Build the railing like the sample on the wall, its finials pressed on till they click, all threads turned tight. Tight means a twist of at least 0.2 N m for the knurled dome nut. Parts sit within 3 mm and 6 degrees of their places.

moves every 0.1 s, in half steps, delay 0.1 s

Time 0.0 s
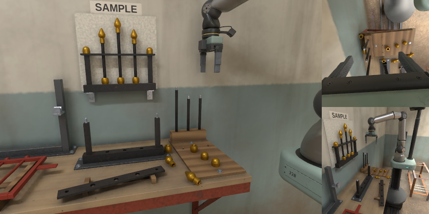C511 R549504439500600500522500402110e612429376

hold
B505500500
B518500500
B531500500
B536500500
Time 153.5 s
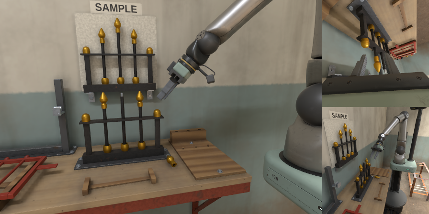C511 R501527405439579510470490405042e605429369

R519552465487532482500
R518552467490534483500
R517550470490534483500
R515550471492534484500
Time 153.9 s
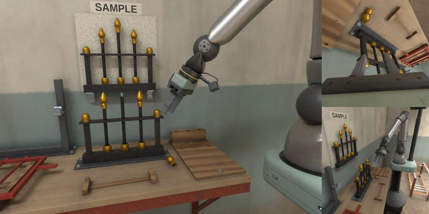C511 R505538397454587517446487416042e598429367

R514558474493538485500
R515570475494544483500
R511580486496546482500
R505584502500544485500
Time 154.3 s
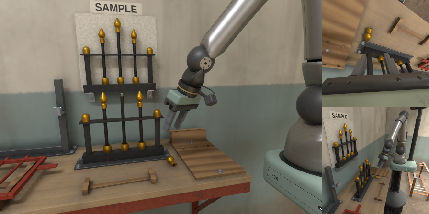C511 R508552391472593524423492437042e582432367

R501578513500540487500
R499562516500530491500
R498542514500518496500
R499518507
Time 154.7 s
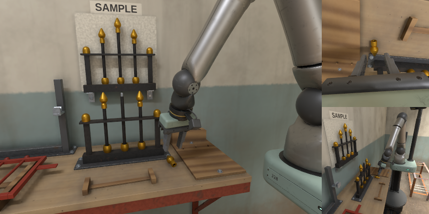C511 R508568394487595529409500459042e565438366

R501504502500502500500
hold
hold
R497524508
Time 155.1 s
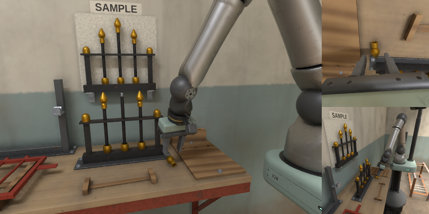C511 R508569395488595530408500461042e564438366

R493548514500498500500
R492550515
R496536511
R497520508
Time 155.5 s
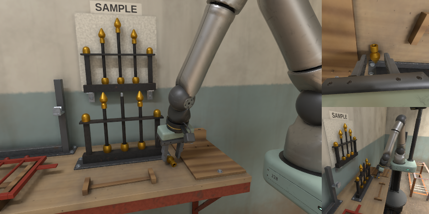C511 R507578397488595529408500460042e554443365

R497508503500498500460
R500502500500498500460
R500500500500500500474
hold
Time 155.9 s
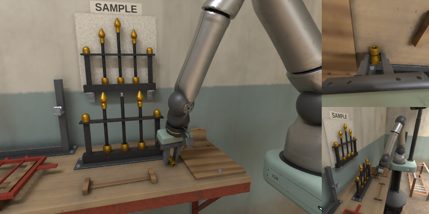C511 R507580398487595529408500460026e553444365

hold
R500490500
R500472500503500501500
R499442503515502504500
R498416505529504506500
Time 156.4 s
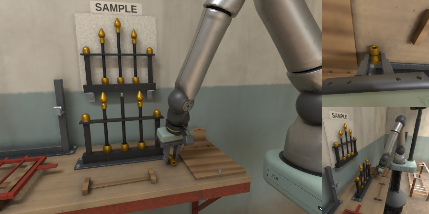C511 R507576398487594532408501460026e558441362

R488400503540506510500e561474445
R476396500548508513500e549482453
R462400494552508513500e526496451
R449406486555508514500e502510446
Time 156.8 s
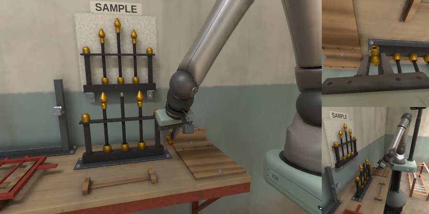C511 R503554398482578559406505465026e569437351

R440410486556506516500e482520442
R436414490555506519500
R432416501555506519500
R431418512555504519500
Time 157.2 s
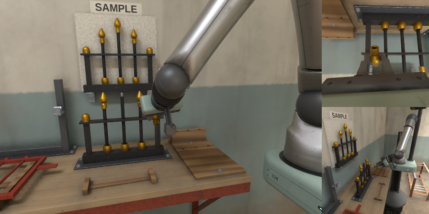C511 R490534396479546586404506473026e563442339

R430418526555502519500
R430420535554502517500
R431426541549502515500
R437436540542500514500
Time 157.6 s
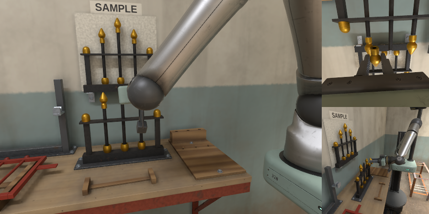C511 R475516402478505597403504477026e551454330

R451460532532500512500
R468482521521500508500
R483496510
R495498504503500501500
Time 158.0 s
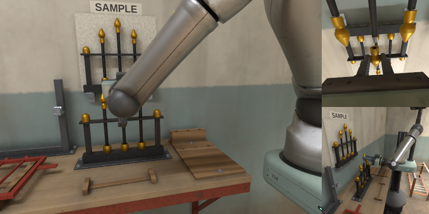C511 R465509409478483596402501478026e543461328

hold
hold
R501504502
R503508501501500497500
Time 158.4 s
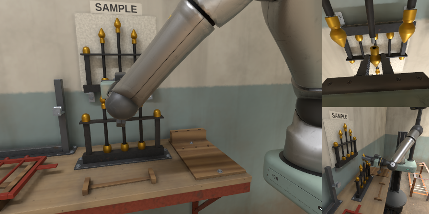C511 R465509409478483596402501478026e543462328

R503510501
R500510500
R500510500
R500510500
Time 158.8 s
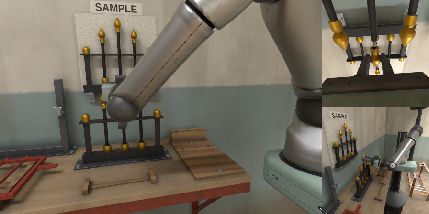C511 R465511409478482596402502478026e542463328

R500510500
R500510500
R500510500
R500510500
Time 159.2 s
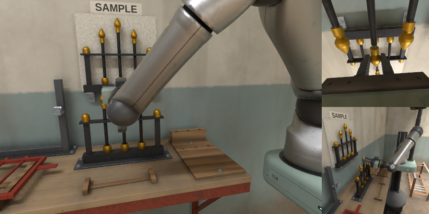C511 R465513409478482596402502478026e541464327

R500508500
hold
hold
R500500500
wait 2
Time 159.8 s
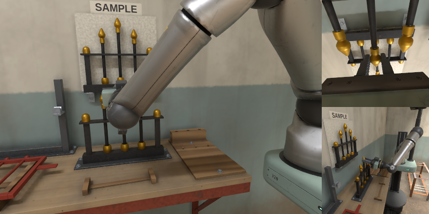C511 R465514409478482596402502478026e541465327

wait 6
R500500500500500500514
hold
hold
hold
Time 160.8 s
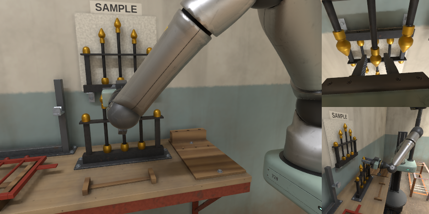C511 R465514409478482596402502478040e541465327

R504504485
R510510456
R515514433490500498461
R516516435471500494500
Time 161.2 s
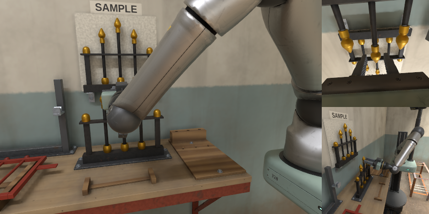C511 R467516400478485596402502478028e544463324

R517506457456500490500
R517486485448500489500
R518474509446502488500
R514472520446502488500
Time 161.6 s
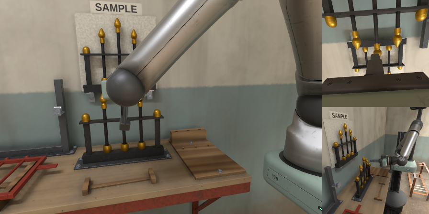C511 R471514396479523595403502478000e557448335

R510474522446500488500
R510474522446500488500
R513476523448500487500
R514480525448500487500
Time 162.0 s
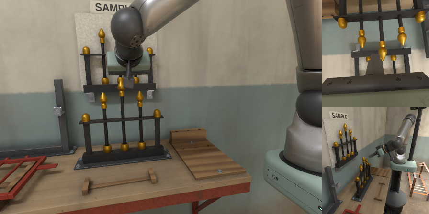C511 R474509400483561577403502477000e567438351

R514484526447500490500
R515490528447500490500
R518496529448500487500
R520506533448500487500
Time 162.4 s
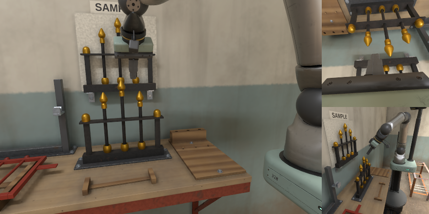C511 R477506407490588547403501477000e570436361

R516520530446500488500
R512536516448500489500
R509544505456500490500
R505540497465500492500
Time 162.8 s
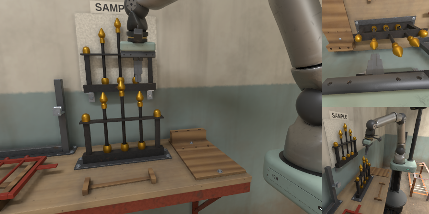C511 R480513411498599511403500477000e564438370

R503534497478500495500
R501526497490500498500
R502520499
R499518498
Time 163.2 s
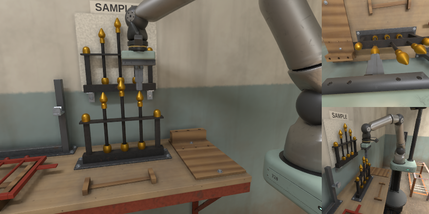C511 R481518410499600500403500477000e561440373

R499522498
R500528500
R500532500
R500532500
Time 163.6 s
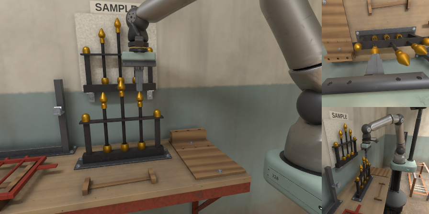C511 R480519410498600500403498477000e561440373

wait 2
R499508498
R499482498
R495450498
R488428497
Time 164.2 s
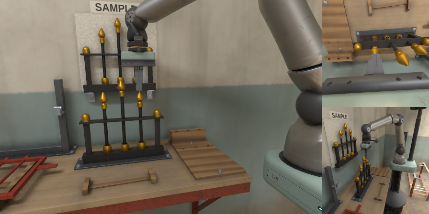C511 R480516410500600500403500477000e561440372

R456442490
R429466485
R433494485
R456512490
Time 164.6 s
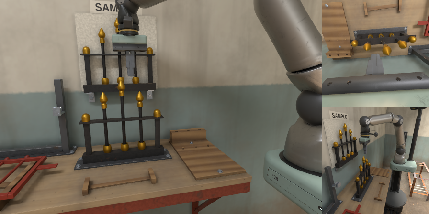C511 R469505408500600500403500477000e552445373

R478518495
R493520499
R500518500
R502518499
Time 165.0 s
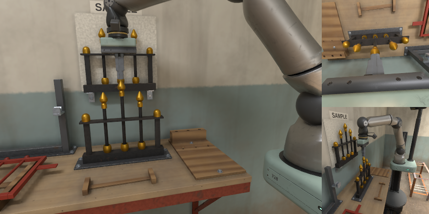C511 R465508407500600500403500477000e550447373

R500526500
R500532500
R498532501
hold
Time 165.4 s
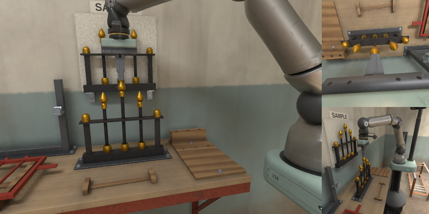C511 R466509407498600501403499477000e550446373

hold
R500532500
R500528500
R500508500
R495488498
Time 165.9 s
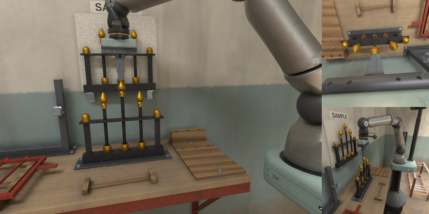C511 R465509407499600501403499477000e550447373

R473478495
R448482489
R432516486
R436542486
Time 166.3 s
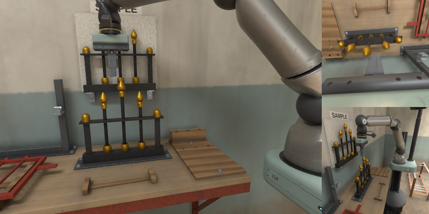C511 R456507405500600500403500477000e541454374

R460552490
R485550496
R497538499
R500526500
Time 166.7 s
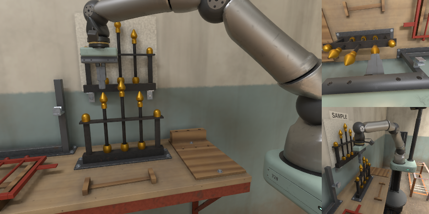C511 R450517404500600500403500477000e536459374

R502518499
R500518500
R498526501
R500532500
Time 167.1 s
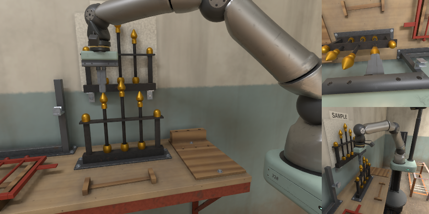C511 R450518404499600501403499477000e536458374

R500532500
hold
hold
hold
R500508500
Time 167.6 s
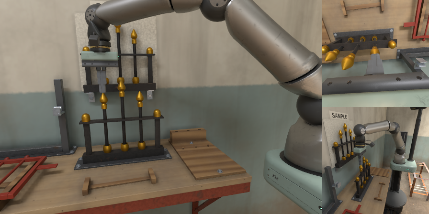C511 R450519403498600501403499477000e537458374

R501486497498500496540
R505466482499500498540
R511454462500500500540
R513462439500500500526
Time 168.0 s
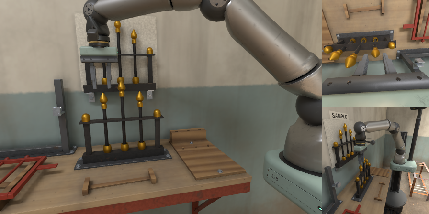C511 R451513399500600500403500477043e538457372

R517472424
R518480421
R517488428
R513494443
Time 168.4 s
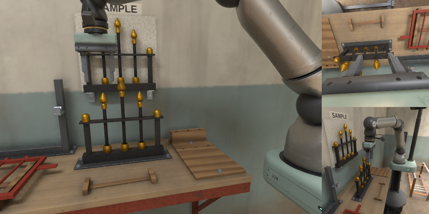C511 R455508383500600500403500477060e544451365

R509498458
R505500478
hold
hold
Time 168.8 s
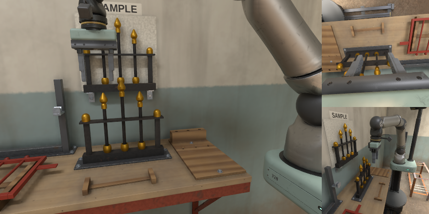C511 R456508377500600500403500477060e546449362

hold
hold
hold
hold
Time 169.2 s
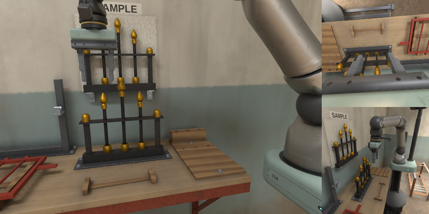C511 R456508377500600500403500477060e546449362

hold
hold
hold
hold
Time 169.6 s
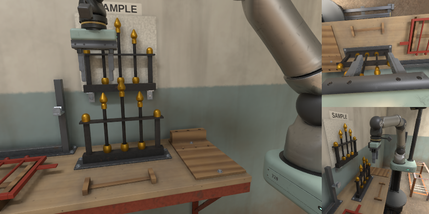C511 R456508377500600500403500477060e546449362

done
